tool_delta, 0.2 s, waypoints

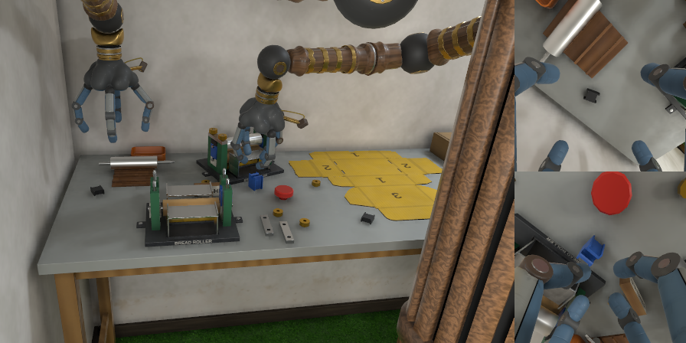R 21 482 1157, -12 98 18, -87 -1 -50, 38, tips 0 -29 178, 35 0 178, 0 29 178, -34 0 178. L -356 407 1134, 0 100 1, 98 -1 20, 134, tips 0 77 179, 76 0 178, 1 -77 179, -76 0 179. Base. Camera 594, 3 41 91, 100 -6 0

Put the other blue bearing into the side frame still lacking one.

R493482533500496496503t500498500i497500501m500502501r503500501 L500500500500500500499t500500500i500500500m500500500r500500500 B500500500
